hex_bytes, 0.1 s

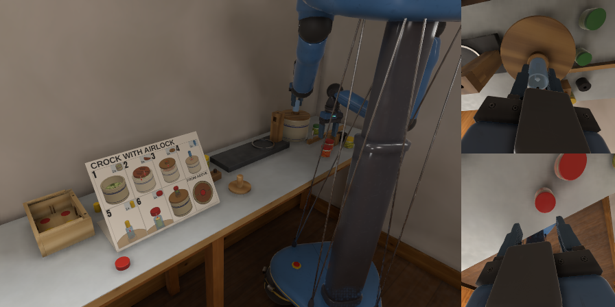R 497 575 1370, 0 100 0, 95 0 31, 67. L 388 499 1650, 0 100 0, 93 0 36, 35. Base. Camera 1487, 0 45 89, 100 -1 0

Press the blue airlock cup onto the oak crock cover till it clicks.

8008008008008008004A17FF7FF83A800800800C53800800800
